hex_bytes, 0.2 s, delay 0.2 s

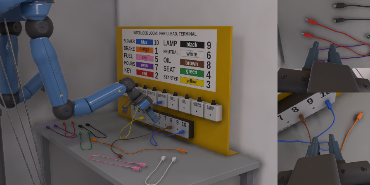R 73 460 1762, 59 79 17, 27 1 -96, 24. L -446 460 2129, 23 97 10, 41 0 -91, 24. Base. Camera 596, 0 18 98, 100 2 0

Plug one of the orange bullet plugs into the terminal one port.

94F99D9A560B7F1A88BF1800800800800800800BD9800800800
